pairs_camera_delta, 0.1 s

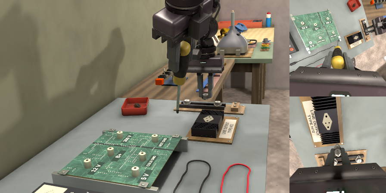R 197 -10 1025, 8 95 30, -92 -5 39, 18. L 70 -72 621, 4 67 74, 69 -55 47, 30. Base. Camera 397, -8 -95 -30

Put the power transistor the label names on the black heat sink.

R: position x=-6 y=+18 z=-53 rotation rx=-0.1 ry=-0.7 rz=-0.1 grip=-18 | L: position x=+0 y=+0 z=+0 rotation rx=+0.1 ry=+0.0 rz=+0.0 grip=-30 | base forward=+0 left=+0 turn_left=+0.0
